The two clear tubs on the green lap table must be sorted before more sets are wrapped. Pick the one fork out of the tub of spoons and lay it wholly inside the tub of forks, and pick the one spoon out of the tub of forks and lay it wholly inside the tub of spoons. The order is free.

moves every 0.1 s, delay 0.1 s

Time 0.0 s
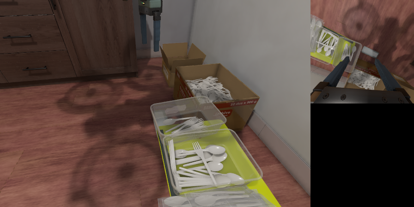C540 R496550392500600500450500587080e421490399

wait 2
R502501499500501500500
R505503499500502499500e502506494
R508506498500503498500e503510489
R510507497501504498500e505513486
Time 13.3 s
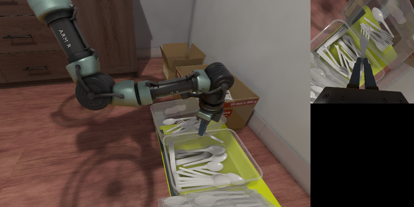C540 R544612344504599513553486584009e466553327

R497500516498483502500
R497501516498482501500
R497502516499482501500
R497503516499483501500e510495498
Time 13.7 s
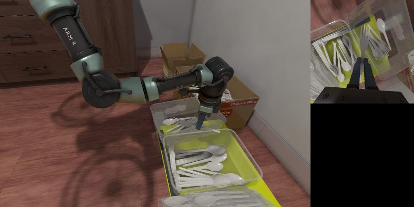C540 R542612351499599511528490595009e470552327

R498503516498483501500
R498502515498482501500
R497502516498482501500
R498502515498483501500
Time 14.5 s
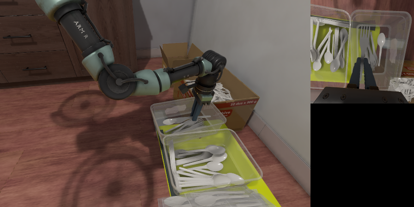C540 R540616364493600502476496597009e478549329

R499533504499495500500
R499536502
R500533501
R501524500e504499504
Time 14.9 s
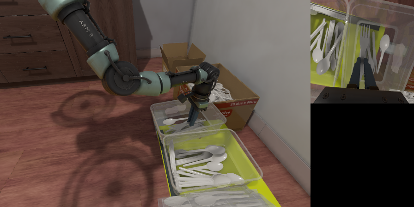C540 R540630366492600501469497595009e479549334

R501516499e503498502
R500511499e502499502
R500509500
R500506500
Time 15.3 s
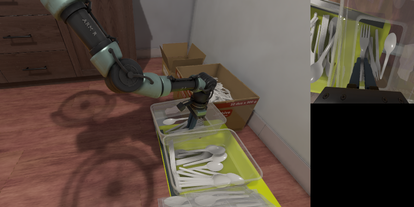C540 R540637366492600501469497595009e481549335

R500502500500500500509
R500500500
hold
hold
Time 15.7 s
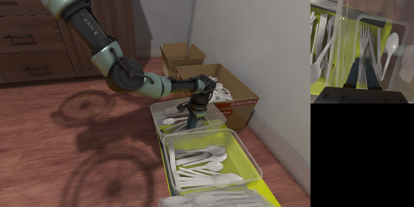C540 R540638366492600501469497595018e481548335

hold
hold
R500494500
R499486500500500500503
R498481503
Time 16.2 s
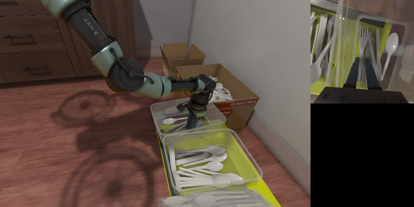C540 R540636366492600501469497595018e480549334

R496480509500500499500
R491487522499501498500
R486497533499502497500
R484503537500502496500
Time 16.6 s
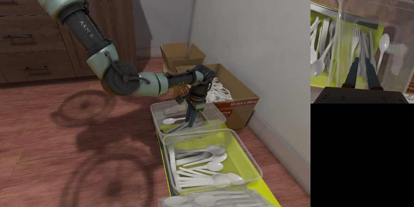C540 R537629373494600500470498595021e476551335

R485504534500502496500
R489503526499501497500e497503508
R493502517
R497501508
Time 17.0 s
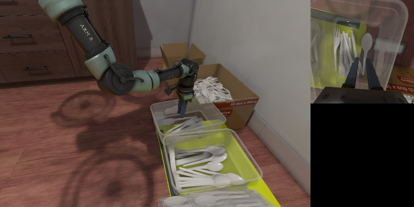C540 R531630386500600499472501596021e474553339

hold
hold
R501509500501500500500
R501518500
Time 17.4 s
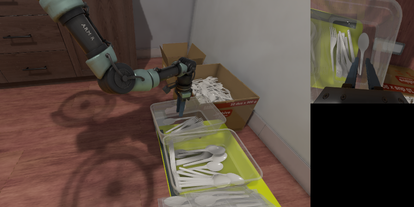C540 R531631387500600499472500596021e474553340

R501519501
R501516500500500499500
R501514500
R501511500
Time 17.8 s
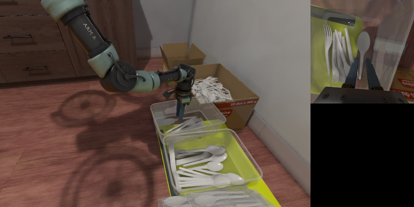C540 R531639387500600500472500596021e475553342

R501506500
hold
hold
R500500500501500500493
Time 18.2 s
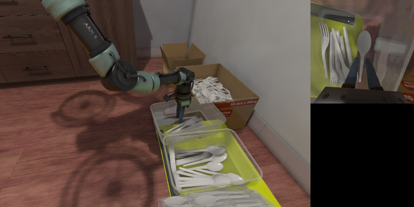C540 R531641387500600500472500596021e476553343

hold
hold
R500500500500500500495
hold
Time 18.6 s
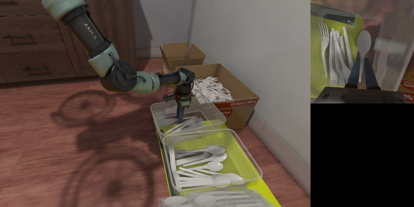C540 R531641387500600501472499596011e475553342

R500500500499500500496
hold
R500500500500500500500
hold
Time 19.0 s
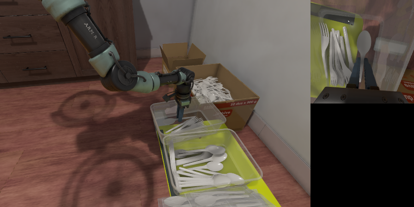C540 R531641387500600500472500596011e475553343

hold
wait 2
R500493500
R500484500
R500474500
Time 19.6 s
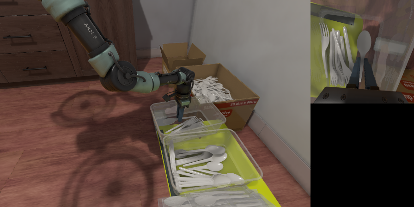C540 R531639387500600500472500596011e475554342

R499466500e498500491
R499460500e500499490
R500459499e502498492
R500468499
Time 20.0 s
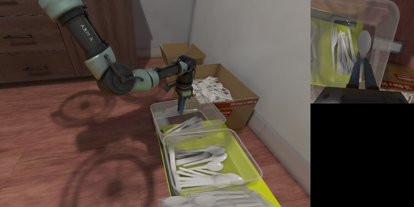C540 R531624387501600501472500596011e474553338

R500479500
R500490500
hold
hold
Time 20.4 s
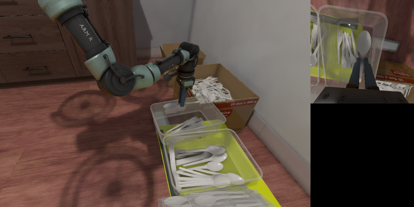C540 R531616387500600500472500596011e474553337

hold
R502499492500501500500
R505498483500502500500
R508497471500503500500
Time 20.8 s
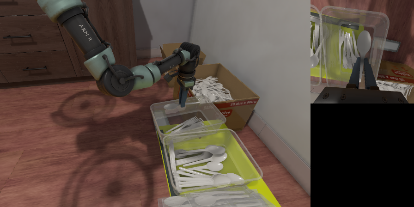C540 R532615383500600501473500596011e473553336

R510495461500504500500
R512494454500505500500e494497482
R513495452500505500500e496495481
R513497451500505500500e497495482
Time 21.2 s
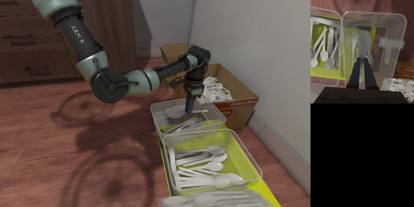C540 R538613364501600501480499598011e471552329

R513498451499505500500
R513499451499505500500
R513501452500505500500
R513503452500505500500
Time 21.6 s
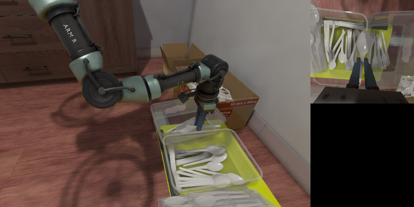C540 R543613343500600501488499599011e470550322

R513505453500504500500
R512510456500504500500e507489486
R510517462500504500500e508490490
R507526476e507494498
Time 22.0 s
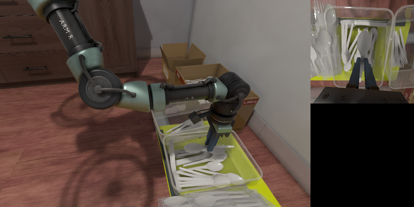C540 R548618324500600501494499600011e474545317

R503533489499501499500
R501535497
R500531500
R500523500
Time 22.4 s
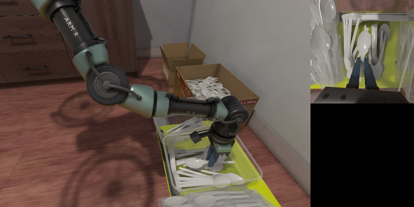C540 R549632321500600501495500600011e477545320

R500515500
R500511501
R501509501
R500505500
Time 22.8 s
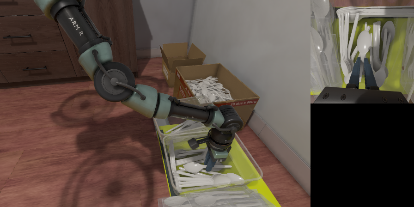C540 R549638321501600500495500600011e479545322

R500501500500500500510
R500500500500500500509
R500500500
hold
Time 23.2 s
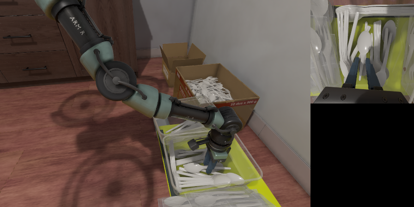C540 R549638321501600500495500600020e480545322

hold
hold
R500491500
R500481500
R500469499
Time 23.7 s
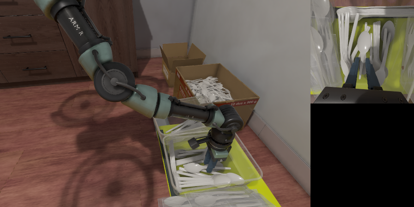C540 R549634321501600500495500600020e478545321

R500458499501500500500e488499486
R499453500e491497485
R499454500500500500540
R500464500500500500540
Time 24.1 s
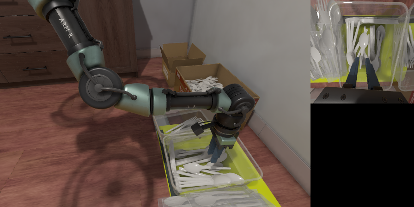C540 R549614321501600501495499600020e473545315

R500476499500500501540
R500488500500500501540
R500496500500500500531
R500500500
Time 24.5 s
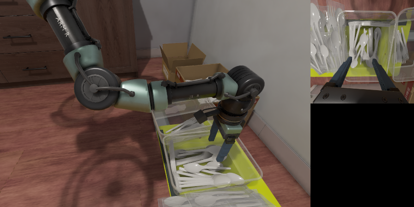C540 R549608321501600501495499600078e473544314

hold
hold
hold
hold
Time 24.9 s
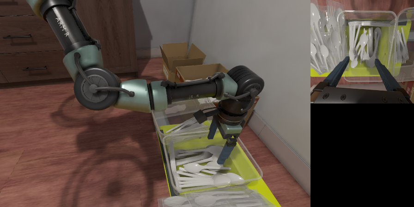C540 R549608321501600501495499600080e473544314

hold
hold
hold
hold
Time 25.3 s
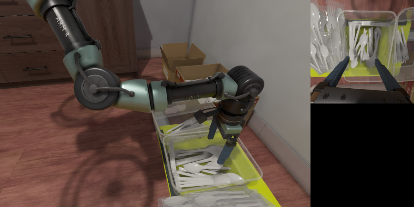C540 R549608321501600501495499600080e473544314

done
